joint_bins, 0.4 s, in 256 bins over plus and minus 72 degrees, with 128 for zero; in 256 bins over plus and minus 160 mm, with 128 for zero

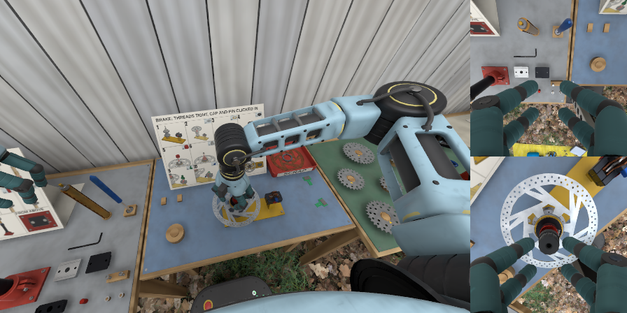R joints 98 32 -102 121 -88 80 43, 357 -58 930, 0 0 -100, -70 -71 0, 30, tips 18 -23 131, 19 23 131, -19 23 131, -19 -23 131. L joints 148 81 -124 117 -72 107 -53, 369 352 1099, 0 0 -100, 0 -100 0, 24, tips 19 20 131, 19 -20 131, -19 -20 131, -19 20 131. Torso joints 687. Base. Camera 129 -15 1384, 64 -14 -76, -21 -98 0

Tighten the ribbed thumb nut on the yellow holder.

130 134 128 132 129 128 41 69 128 128 128 128 128 128 128 128 128 128 128 128 128 127 128 127 129 129 128 54 128 128 128 128 128 128 128 128 128 128 128 128 125 128 128 128
